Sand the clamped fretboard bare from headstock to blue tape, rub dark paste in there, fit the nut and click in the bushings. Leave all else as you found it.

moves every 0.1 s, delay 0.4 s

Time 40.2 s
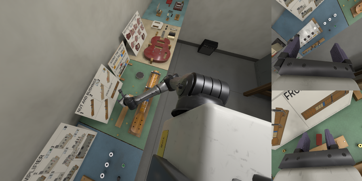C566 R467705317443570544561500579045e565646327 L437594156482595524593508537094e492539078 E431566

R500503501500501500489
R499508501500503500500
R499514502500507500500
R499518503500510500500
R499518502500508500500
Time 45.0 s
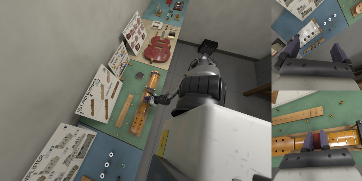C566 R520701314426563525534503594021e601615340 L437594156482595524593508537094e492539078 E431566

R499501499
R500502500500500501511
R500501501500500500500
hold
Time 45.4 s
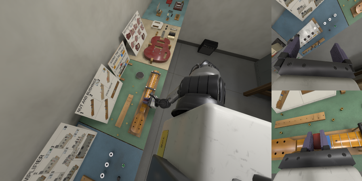C566 R519700312419551529534500594021e604620334 L437594156482595524593508537094e492539078 E431566

hold
R500500500500500499500
R500502500499500496500
R500503500497500493500
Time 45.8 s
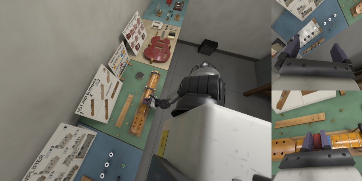C566 R519701312419550530535500594029e604621332 L437594156482595524593508537094e492539078 E431566

R499505500495500489500
R499505500495500487500
R499504500496500489500
R500503500497500492500
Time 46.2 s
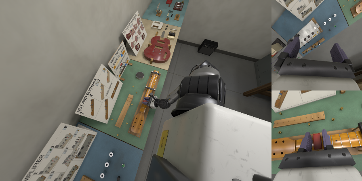C566 R519701312421554530535500594032e604621333 L437594156482595524593508537094e492539078 E431566

R501502500
hold
R500500499500500500468
hold
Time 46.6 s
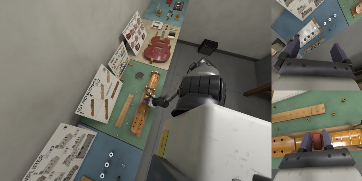C566 R519703312432569525535500594032e600619338 L437594156482595524593508537094e492539078 E431566

hold
hold
hold
hold
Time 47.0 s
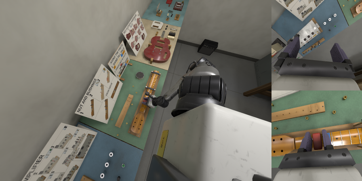C566 R519703312433569525535500594032e600619338 L437594156482595524593508537094e492539078 E431566

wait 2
R501500502499500500500
R502501505498500500500
R503502507498500501500
R504502508497500501500
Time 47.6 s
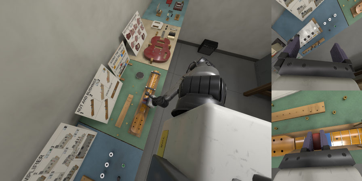C566 R519703312433569525535500594022e600619338 L437594156482595524593508537094e492539078 E431566

R504503508
R503503506498500500500
R501503501499500500500
R498503493500500500500
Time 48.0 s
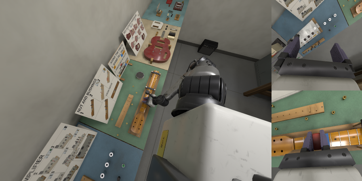C566 R519703314432569523535503594022e600617339 L437594156482595524593508537094e492539078 E431566

R493503479498500501500
R488503467495500502500
R486503462
R487504462
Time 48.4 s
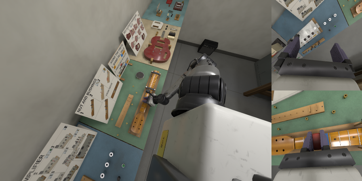C566 R519703314431569520534507594022e600616340 L437594156482595524593508537094e492539078 E431566

R489503469501500499500
R493504478504500498500
R497503492509500496500
R502503505513500494500
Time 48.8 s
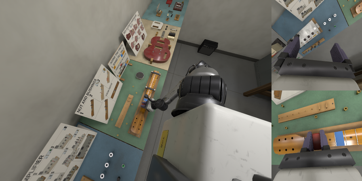C566 R515703301430569518534510593022e600623334 L437594156482595524593508537094e492539078 E431566

R508503520512500495500
R513503532508500497500
R515503538505500498500
R515504537
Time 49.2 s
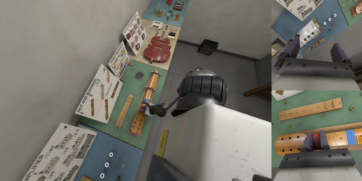C566 R512703295433569527534497594022e598630328 L437594155482595524593508537094e492539078 E431566

R512503530499500500500
R509504522496500501500
R503503508491500503500
R498503495486500505500
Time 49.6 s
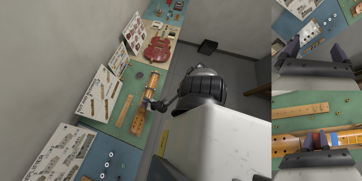C566 R517703307435569532534490593022e599625333 L437594156482595524593508537094e492539078 E431566

R493503480487500504500
R488502468492500503500
R486502462
R487503462498500500500
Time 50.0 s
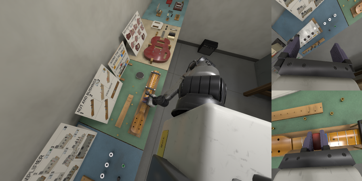C566 R519704313432569523534503594022e600617339 L437594156482595524593508537094e492539078 E431566

R489503469501500499500
R493503478503500498500
R497503492509500496500
R502502505514500495500
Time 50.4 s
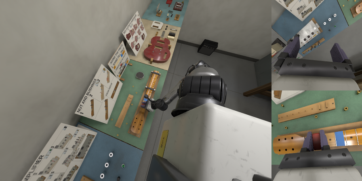C566 R515703301430569518534510593022e599623335 L437594156482595524593508537094e492539078 E431566

R508502521512500495500
R513502533508500497500
R514502538505500498500
R514503537
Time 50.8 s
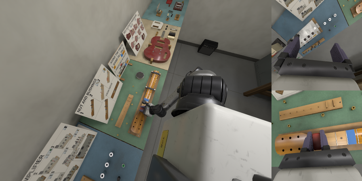C566 R512704295433570525534499594022e598630328 L437594156482595524593508537094e492539078 E431566

R511502530499500500500
R509503522496500501500
R503502508490501504500
R498502494486501505500
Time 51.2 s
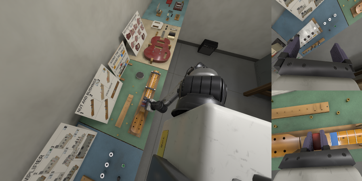C566 R517703307435569531534490593022e599625333 L437594156482595524593508537094e492539078 E431566

R493502479488500504500
R488502468492500503500
R486502464
R486503462
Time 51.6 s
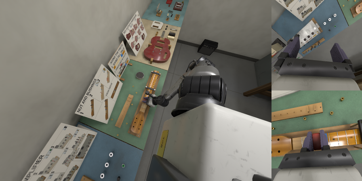C566 R519703314432569525535500594022e599618339 L437594156482595524593508537094e492539078 E431566

R488502469501500500500
R492503477502500499500
R496502488502499499500
R498502495
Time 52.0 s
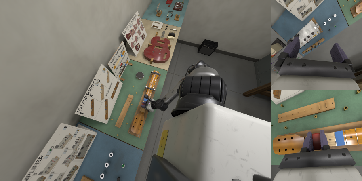C566 R515704301430569519535510593022e599623335 L437594156482595524593508537094e492539078 E431566

hold
hold
R499502498502500499500
R499503497506500498500
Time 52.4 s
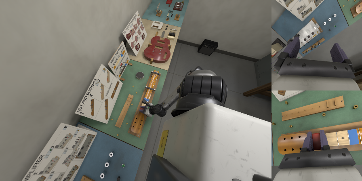C566 R512704294431569521534506594022e598630329 L437594156482595524593508537094e492539078 E431566

R499503496508500497500
R499503498507500497500
R501504504505500498500
R505504512503500499500
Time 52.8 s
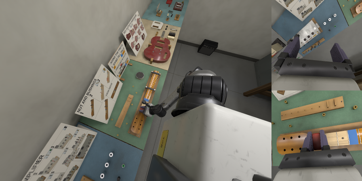C566 R512704294432570523534503594022e598630329 L437594156482595524593508537094e492539078 E431566

R510504526504501498500
R513503536506501498500
R514503538505500498500
R515504538
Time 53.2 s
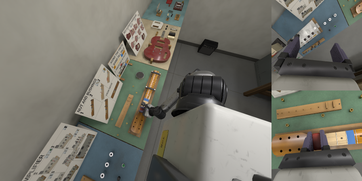C566 R512704294434569528534495594022e597632327 L437594155482595524593508537094e492539078 E431566

R512504532499500500500
R509504524497500501500
R505503513
hold
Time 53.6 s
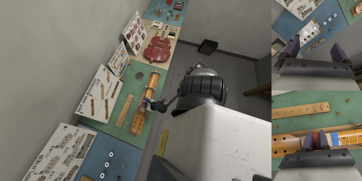C566 R517703309435569531534490593022e599623336 L437594156482595524593508537094e492539078 E431566

hold
hold
R501500502
R501495503501501500500
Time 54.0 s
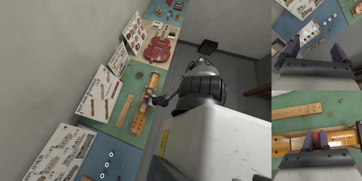C566 R519704314434569529534493594022e599618339 L437594156482595524593508537094e492539078 E431566

R500486509500505500500
R498478517500509501500
R496478531500513501500
R495482542499516501500
R494488548499517501500
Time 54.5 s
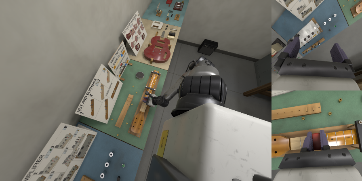C566 R520702315435569531536492593022e599616341 L437594156482595524593508537094e492539078 E431566

R495493550500518501500
R495498551500518501500
R494500551499518501500
R495502550499518501500
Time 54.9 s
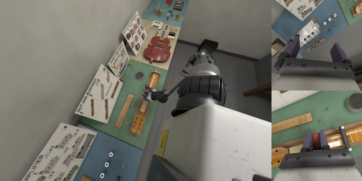C566 R518694327440569541551494586022e597611345 L437594156482595524593508537094e492539078 E431566

R495505549500518501500
R495508549500518501500
R495509549499518501500
R496512549499518501500
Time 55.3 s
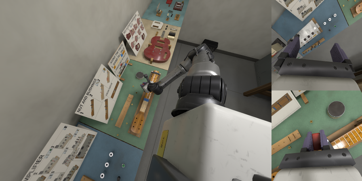C566 R516693350452569554572496569022e594607350 L437594156482595524593508537094e492539078 E431566

R496516549499517501500
R495520544499516501500
R496522539499515500500
R498520526500511500500
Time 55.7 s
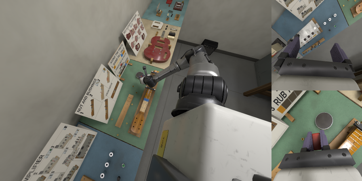C566 R513697374469569566590498544022e588612350 L437594156482595524593508537094e492539078 E431566

R499515515500507500500
R500508505500503500500
hold
R500500500
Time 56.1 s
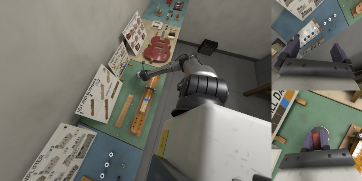C566 R511704391484570570597500523022e582621347 L437594156482595524593508537094e492539078 E431566

hold
hold
R500502500
R500505500
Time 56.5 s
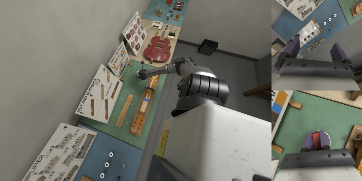C566 R511708395488570571599500517022e578625346 L437594156482595524593508537094e492539078 E431566

R500508500
R500510500
R500508500
R501506500
hold
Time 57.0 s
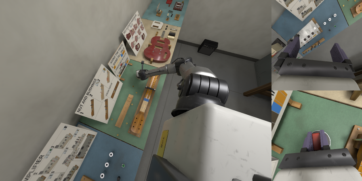C566 R511709395488570571599500517022e578626345 L437594156482595524593508537094e492539078 E431566

hold
R501501499
R501496498
R501486493500497500500
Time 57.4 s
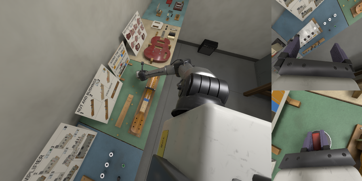C566 R511712395488570571599500517022e577628344 L437594156482595524593508537094e492539078 E431566

R501476487500492500500
R503473474499487501500
R504475461499483501500
R505480453499482501500
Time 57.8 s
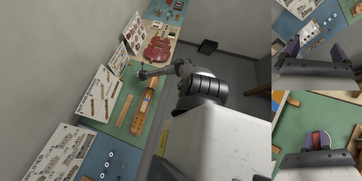C566 R511710394487570571598500518022e577627344 L437594156482595524593508537094e492539078 E431566

R504484451499482501500
R504488450500482501500
R505491449500482501500
R505494449499482501500
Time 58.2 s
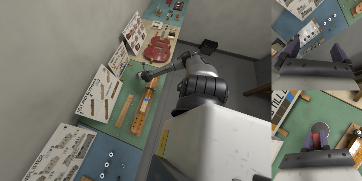C566 R513699381472570566593501538022e586615349 L437594156482595524593508537094e492539078 E431566

R505496448499481501500
R505499448499481501500
R506501448499482501500
R506503448499482501500
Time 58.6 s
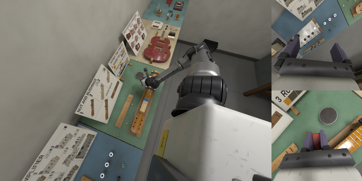C566 R515694359455570556579502561022e592606351 L437594156482595524593508537094e492539078 E431566

R506507448499482501500
R505511454499484501500
R504514462499486501500
R503516476500489500500
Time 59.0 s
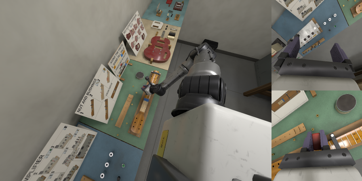C566 R518694337441570540559504580022e596605349 L437594156482595524593508537094e492539078 E431566

R502516487500492500500
R500511495
R500507499
hold
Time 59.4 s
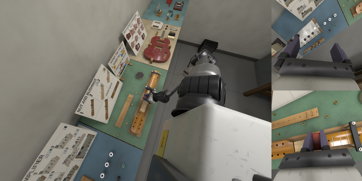C566 R520700317432569524538505592022e600613343 L437594156482595524593508537094e492539078 E431566

hold
hold
hold
hold
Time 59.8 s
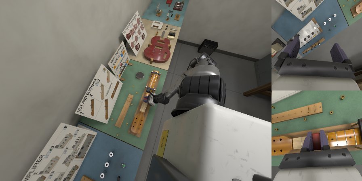C566 R520703316431569521535505594022e600615341 L437594156482595524593508537094e492539078 E431566

R500500501
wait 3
R497502494499500500500
R494504486498500501500
R491504476496500501500
R488504467495500502500
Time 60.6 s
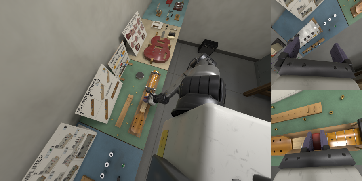C566 R520703316431569522535505594022e600615341 L437594156482595524593508537094e492539078 E431566

R487503462
R487504461
R489503469500500499500
R492504479503500498500
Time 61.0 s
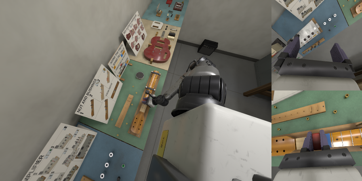C566 R518704311431569520535508593022e600618338 L437594156482595524593508537094e492539078 E431566

R497503493510500496500
R503503505514500494500
R508502520512500495500
R513502532508500497500
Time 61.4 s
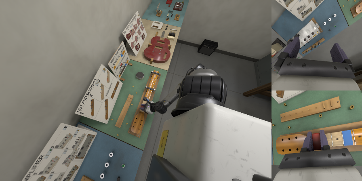C566 R513704297430569519535509593022e599627331 L437594156482595524593508537094e492539078 E431566

R515503538
R515504537
R512503530500501500500
R509504522497501501500
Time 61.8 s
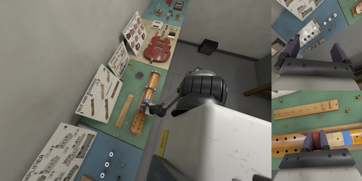C565 R513698302435569532536492593022e599622332 L434588159483595525593508535094e488533081 E431566

R504503508490500503500
R499503495486500505500
R493503480488500504500
R488503466492500503500
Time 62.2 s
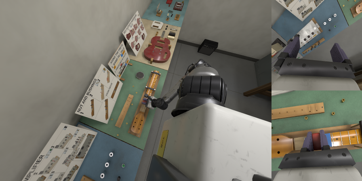C566 R518704312435569531535491593022e599621337 L437594156482595524593508537094e492539078 E431566

R486502463
R487503463
R488502469500500500500
R492503478503500498500
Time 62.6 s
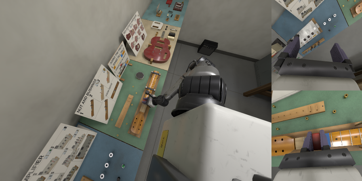C566 R518704311431569521535507593022e599619338 L437594156482595524593508537094e492539078 E431566

R498503493510500496500
R503502506514500495500
R508502521512500495500
R513502533508500496500
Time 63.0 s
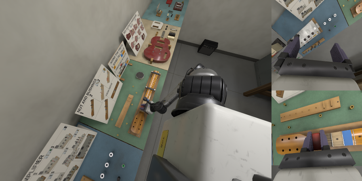C566 R513704297430569519535509593022e598628331 L437594156482595524593508537094e492539078 E431566

R515502538
R515503537
R512502530500500500500
R509503522497500501500
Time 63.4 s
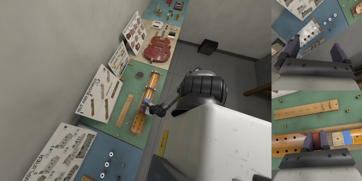C565 R513698302435569532536492593022e598622332 L434588159483595525593508535094e488533081 E431566

R503502507490500504500
R498502494486501506500
R492502480488500505500
R487503467492500503500
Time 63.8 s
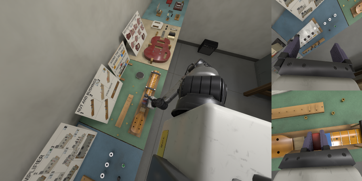C566 R519704312435569531535490593022e599621337 L437594156482595524593508537094e492539078 E431566

R486502463496500501500
R487503462
R488502469500500500500
R491503478502500499500
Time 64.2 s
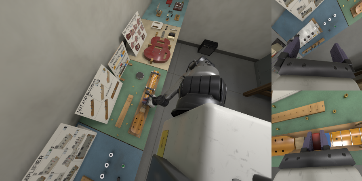C566 R518704311431569521535507593022e599619338 L437594156482595524593508537094e492539078 E431566

R495502488
hold
R500502498500500500500
hold
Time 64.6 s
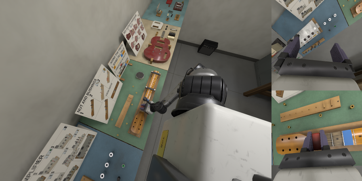C566 R512704296431569520535509593022e598629330 L437594156482595524593508537094e492539078 E431566

R500502499
R501502500500500500500
R502503504507500497500
R505503511513500494500
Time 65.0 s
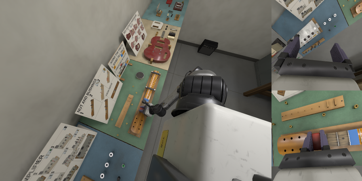C566 R512704294431569521535507593022e598630329 L437594156482595524593508537094e492539078 E431566

R509503523512500495500
R513503533509500497500
R515503538
R515504538
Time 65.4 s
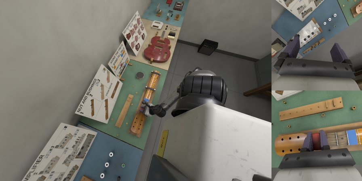C566 R512704295433569525535500594022e598631329 L437594156482595524593508537094e492539078 E431566

R512503532499500500500
R510504524498500500500
R505503513499500500500
hold
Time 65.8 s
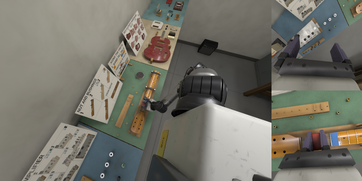C566 R517704309435569532535490593022e598623336 L437594156482595524593508537094e492539078 E431566

hold
hold
R501500503
R500495503500501500500
